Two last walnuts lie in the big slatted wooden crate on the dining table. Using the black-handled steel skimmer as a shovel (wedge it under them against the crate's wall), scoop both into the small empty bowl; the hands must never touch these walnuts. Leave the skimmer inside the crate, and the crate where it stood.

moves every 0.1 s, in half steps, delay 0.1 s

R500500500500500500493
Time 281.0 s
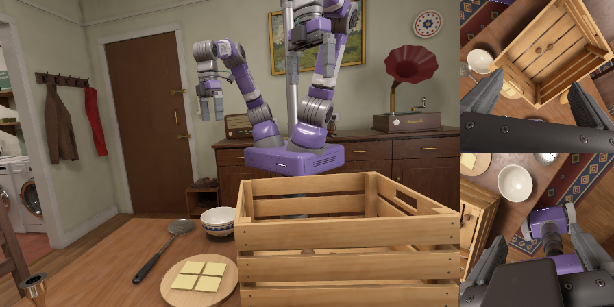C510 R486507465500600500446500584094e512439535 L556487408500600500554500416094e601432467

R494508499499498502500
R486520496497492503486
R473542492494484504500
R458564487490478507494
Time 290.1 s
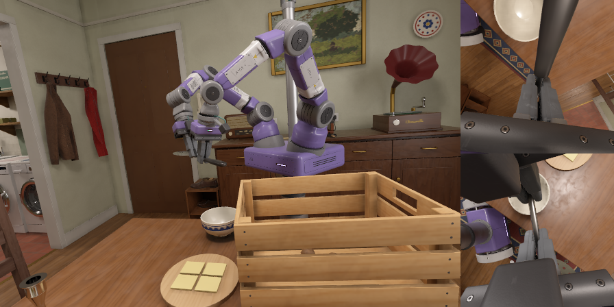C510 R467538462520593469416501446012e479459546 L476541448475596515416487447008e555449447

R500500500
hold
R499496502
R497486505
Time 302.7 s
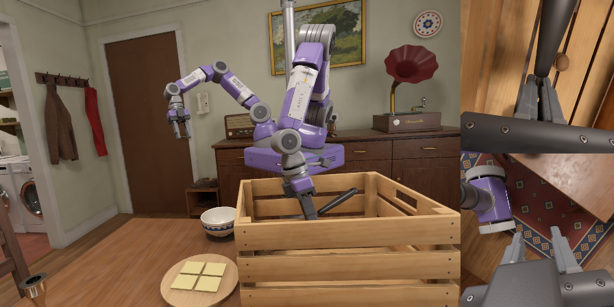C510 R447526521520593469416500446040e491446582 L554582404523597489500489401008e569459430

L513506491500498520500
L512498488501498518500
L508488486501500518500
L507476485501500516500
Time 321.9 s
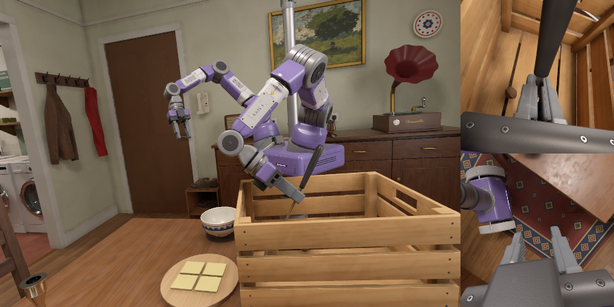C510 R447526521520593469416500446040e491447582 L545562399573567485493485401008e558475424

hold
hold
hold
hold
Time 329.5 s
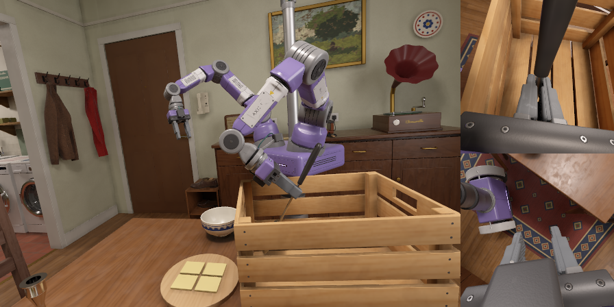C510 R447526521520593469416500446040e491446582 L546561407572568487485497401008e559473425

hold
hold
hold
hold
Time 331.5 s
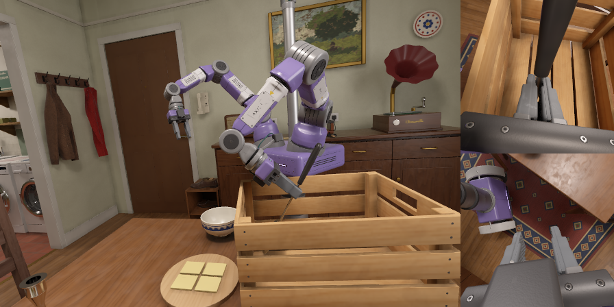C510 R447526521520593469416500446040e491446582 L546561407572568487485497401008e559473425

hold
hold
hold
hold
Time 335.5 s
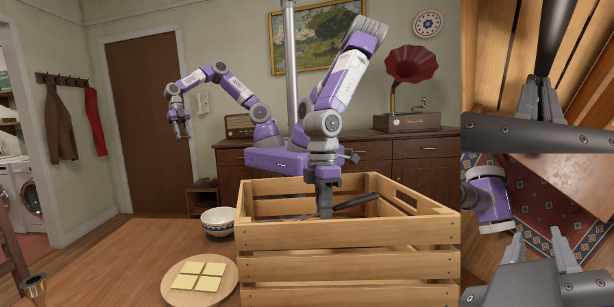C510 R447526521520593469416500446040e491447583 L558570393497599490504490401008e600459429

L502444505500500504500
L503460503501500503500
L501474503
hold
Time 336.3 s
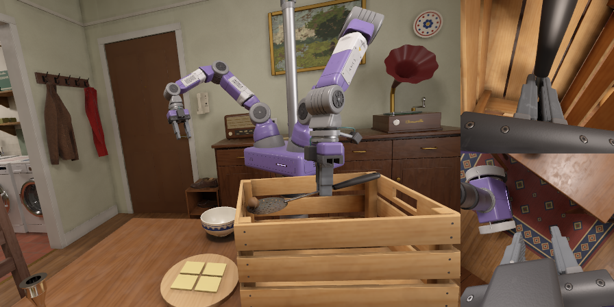C510 R447526521520593469416500446040e491447583 L558559395493599491505491400008e603450438

L501492503
L502486505500498500500
L500476509500496500500
L500464513500496500500
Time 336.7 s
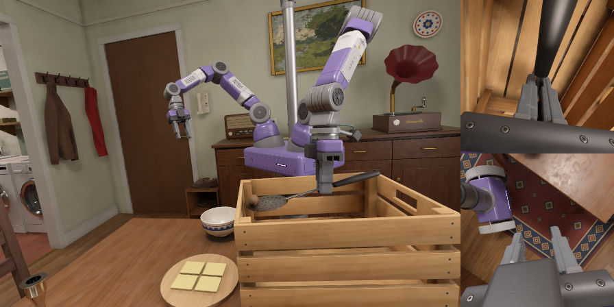C510 R447526521520593469416500446040e491447583 L558557395493599491506491401008e603449439

L502452519500496500500
L501446522500494500500
L497444530500492500500
L490446537500494500500
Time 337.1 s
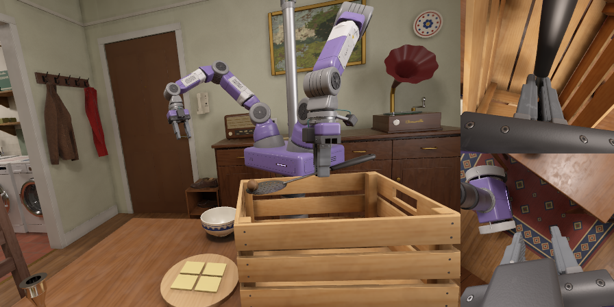C510 R447526521520593469416500446040e491447583 L559546400494599490510491401008e602442447

L482456544500496500500
L475468550500496500500
L467482557
L460492563
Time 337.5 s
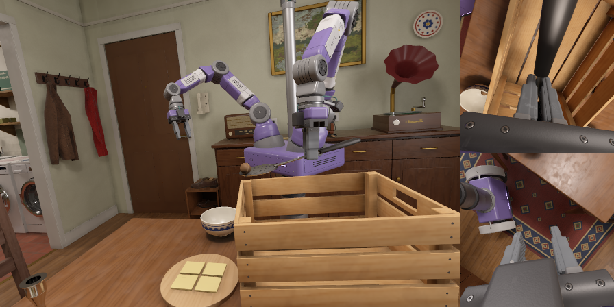C510 R447526521520593469416500446040e491447583 L554537410494599489513490401008e598435460

L455498565
L452502566
L451502568
L451504568
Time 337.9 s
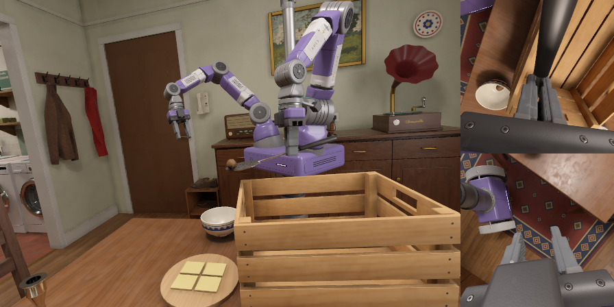C510 R447526521520593469416500446040e491447583 L544537425495599489514490401008e596433464

L451504568
L452506566
L457514560e496522447
L464524550
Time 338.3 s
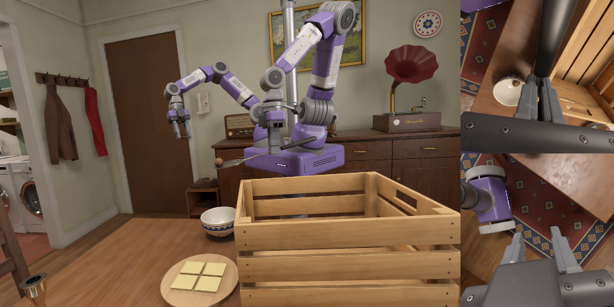C510 R447526521520593469416500446040e491447583 L534538439495599489513490401008e595434461

L472536538
L478548529
L486558520
L495568511500498500500
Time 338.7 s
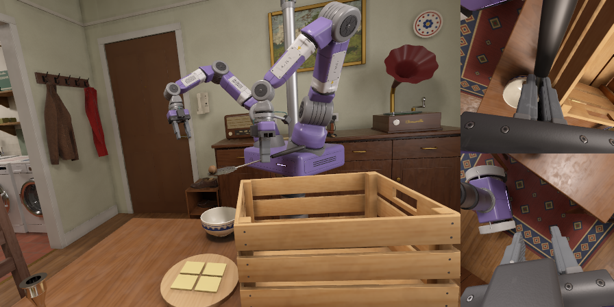C510 R447526521520593469416500446040e491447583 L528548447494599490513490401008e591442446

L500574504501498498500
L502574501500500496500e458558443
L504566500499502493500e461558451
L505556498498500490500
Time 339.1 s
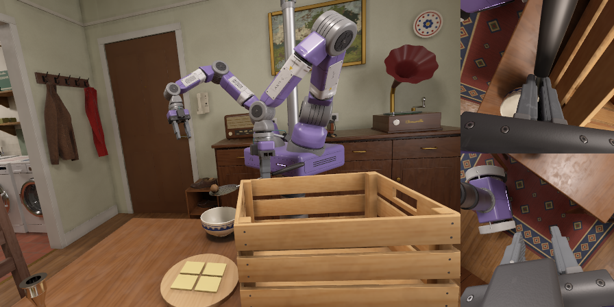C510 R447526521520593469416500446040e491447583 L528562448497599490514490401008e581453433

L504542500498500486500
L502530501499500482500
L498514499498500479500
L496500500497500477500
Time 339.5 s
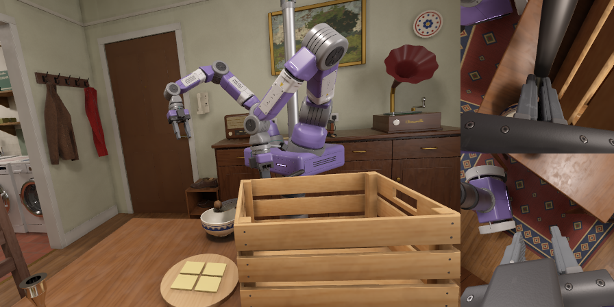C510 R447526521520593469416500446040e491447583 L529572448509599489512488402008e572463426

L493488501497500472500
L491482500497500472500
L488478501498500475500
L486476502497500477500
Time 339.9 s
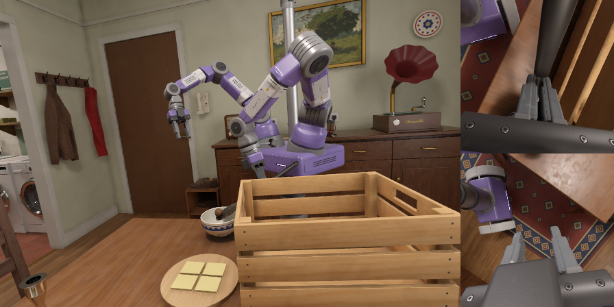C510 R447526521520593469416500446040e491447583 L527570448529595487509484402008e563467427

L484474501497500477500
L484474501497500477500
L486476502499500478500
L486478502500500480500
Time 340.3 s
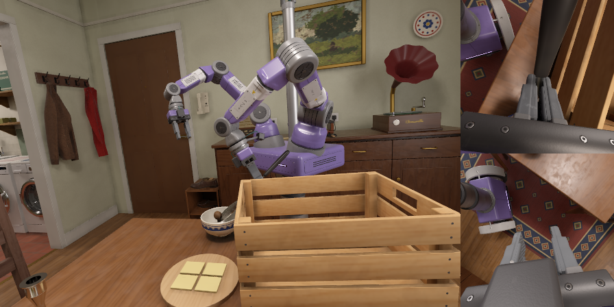C510 R447526521520593469416500446040e491447583 L524564448545588486506481402008e554470429

L488482501498500486500
L491486500499500488500
L494490499500502491500
L496494498
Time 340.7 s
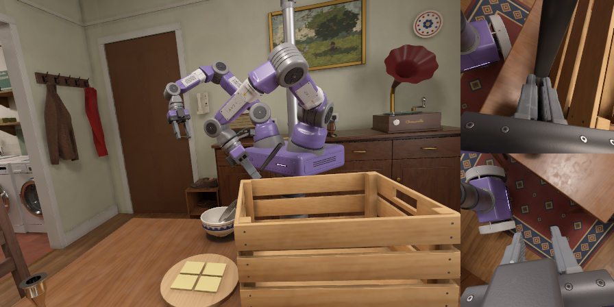C510 R447526521520593469416500446040e491447583 L522561449555582485504480402008e548472431

L498496499499500497500
hold
hold
hold
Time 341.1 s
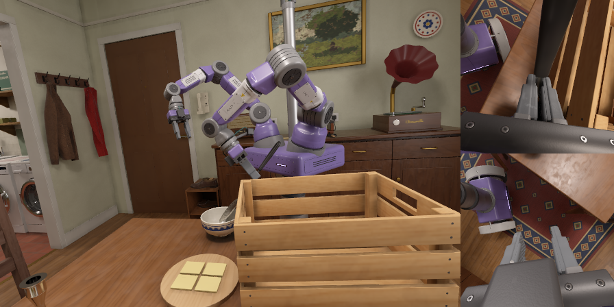C510 R447526521520593469416500446040e491447583 L521560449556581485503479402008e546473432

hold
hold
hold
hold
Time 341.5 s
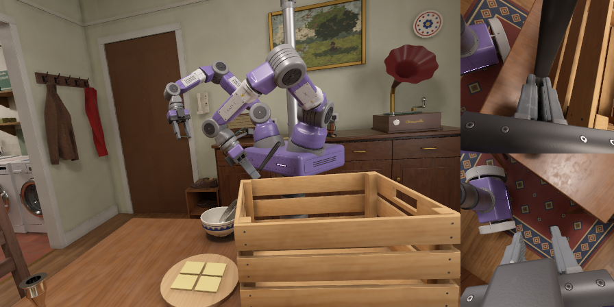C510 R447526521520593469416500446040e491447583 L521560448556581485503479402008e546473432

hold
hold
hold
L502490501499500502500e509496495
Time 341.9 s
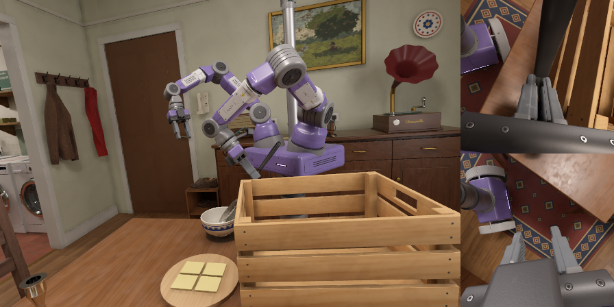C510 R447526521520593469416500446040e491447583 L521560448556581485503479402008e546473432

L502476501500500504500
L504456500500500509500
L509438500501498516500
L513418500503498528500
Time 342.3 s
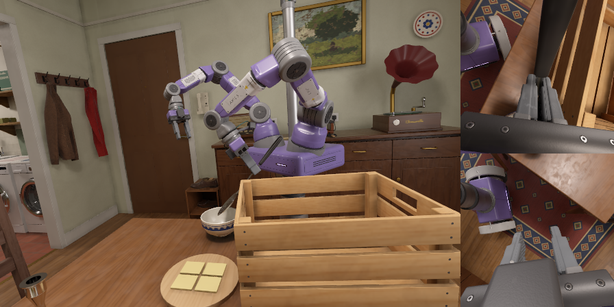C510 R447526521520593469416500446040e491447583 L522553448552584485504480402008e550469432

L517410497503500537500
L526416486503500541500e632410543
L536432470503500541500
L544458448502500534500
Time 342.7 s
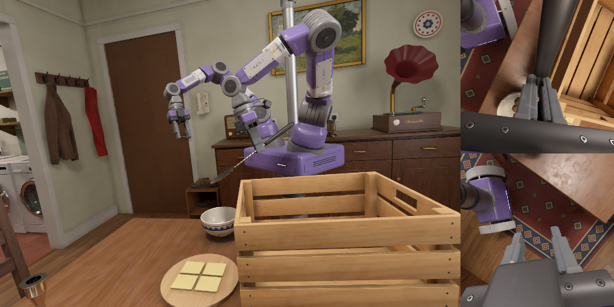C510 R447526521520593469416500446040e491447583 L527535446526596487510484402008e574449438

L550482430502500525500
L556500416501500516500
L560508407500500513500
L562512403500500513500
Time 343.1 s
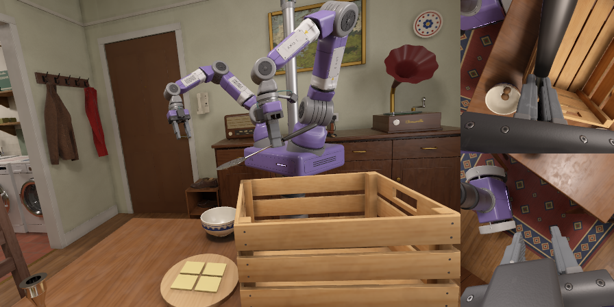C510 R447526521520593469416500446040e491447583 L537532433510599489512487402008e594436455

L562514403499500513500
L561514405499502511500
L560516407499502511500
L554528415499500511500
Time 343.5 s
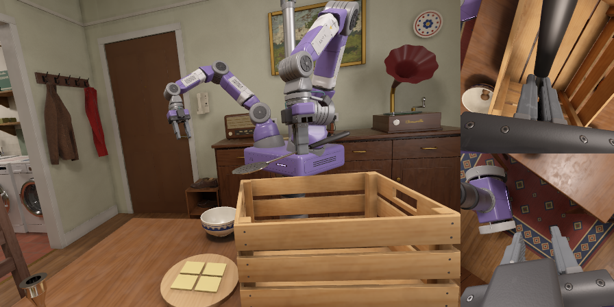C510 R447526521520593469416500446040e491447583 L552535409499599489512490401008e598435459

L543546425499500511500
L528568438499500511500e530544435
L517586453498500510500
L509600467498500508500
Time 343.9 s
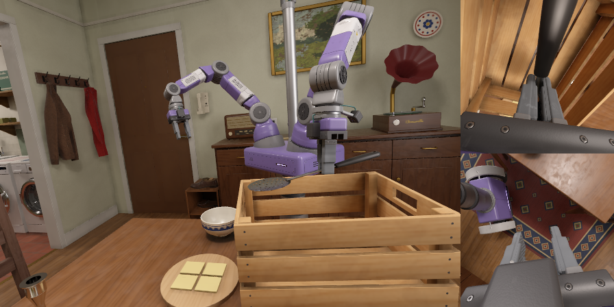C510 R447526521520593469416500446040e491447583 L560545395492599490513491401008e603442448

L502606477498500508500
L498608486497500505500
L496606494497500505500
L496604498
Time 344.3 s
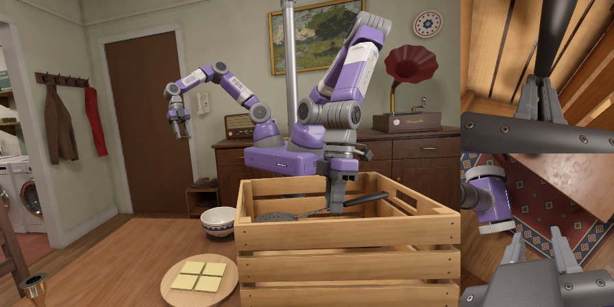C510 R447526521520593469416500446040e491447583 L561571388486598488514490401008e605456433

L497600501498500504500
L497590503
L497578503501502503500e483556466
L497560503e488546474
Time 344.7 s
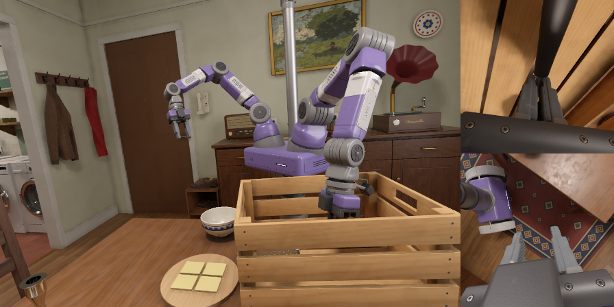C510 R447526521520593469416500446040e491447583 L561592388483598488514490401008e601469422

L499544502e484532482
L497528501e485518489
L497518501
L500512500
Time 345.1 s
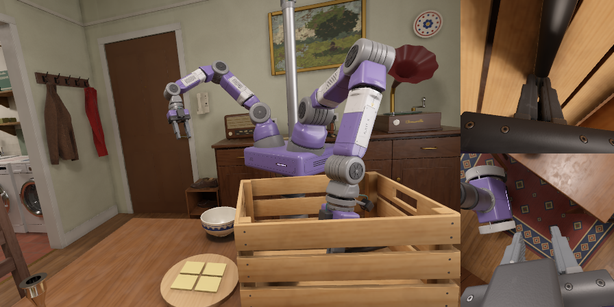C510 R447526521520593469416500446040e491447583 L561601388483598488514491401008e598477418

hold
L500502500
hold
hold
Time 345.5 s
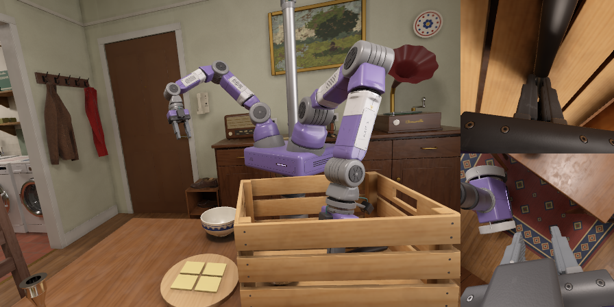C510 R447526521520593469416500446040e491447583 L561602388483598488514491401008e597478417

hold
L500500500499500502510
L500500500499500502505
L502500501500500500500
hold
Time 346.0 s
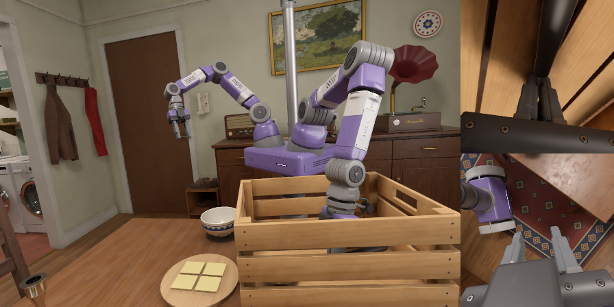C510 R447526521520593469416500446040e491447583 L561602388482598488514490401012e597478417

hold
hold
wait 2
L500500500500500500521
hold
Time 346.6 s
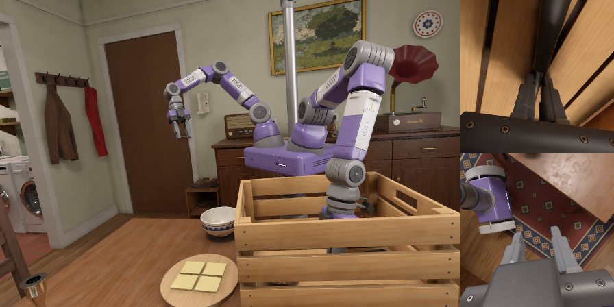C510 R447526521520593469416500446040e491447583 L561602388482598488514490401013e597478417

hold
hold
hold
hold
hold
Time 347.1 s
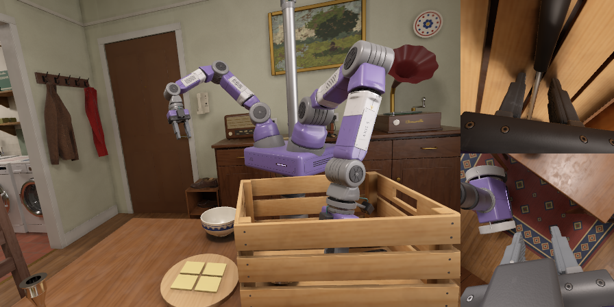C510 R447526521520593469416500446040e491447583 L561602388482598488514490401034e597478417

hold
L500496500
L500488500
L500476500
L500464500
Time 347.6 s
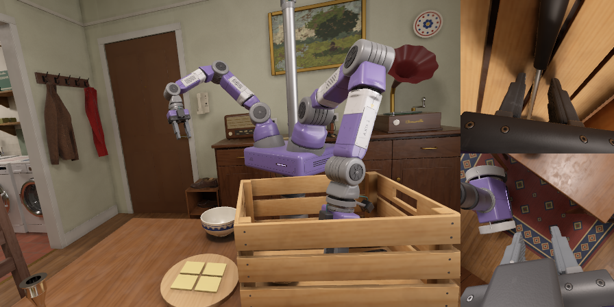C510 R447526521520593469416500446040e491447583 L561601388482598488514490401034e598477418

L499448502
L500430500
L500416500
L502404501
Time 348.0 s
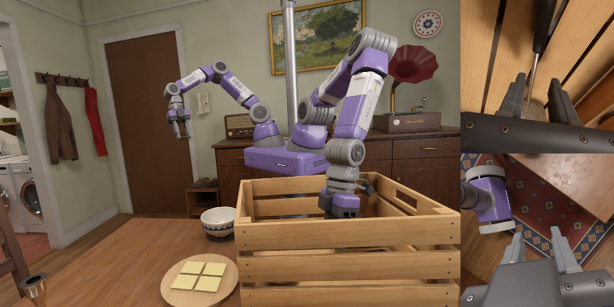C510 R447526521520593469416500446040e491447583 L561587388482598488514490401034e602469422

L501396503
L501390503
L503390503
L506390507
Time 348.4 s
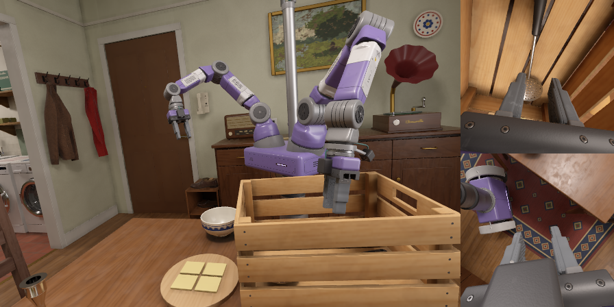C510 R447526521520593469416500446040e491447583 L561564389482598488514490401034e607455434

L509390513
L512390521
L515400529
L516416532
